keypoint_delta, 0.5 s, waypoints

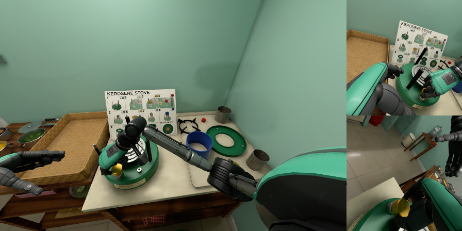R -211 451 229, -9 99 12, -86 -2 -52, 23, tips 15 20 124, 15 71 125, 6 45 62, -10 42 56, -22 42 51. L -349 338 167, 79 59 18, 29 -10 -95, 96, tips 15 12 123, 21 -106 124, 4 -106 125, -13 -107 122, -28 -104 102. Base. Head -23 35. Camera 579, 2 61 79, 100 -2 0

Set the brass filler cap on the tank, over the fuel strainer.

R501509495484498497510499513t501522495i503479494m500499501r500500500l500500500 L500500500 B500500500
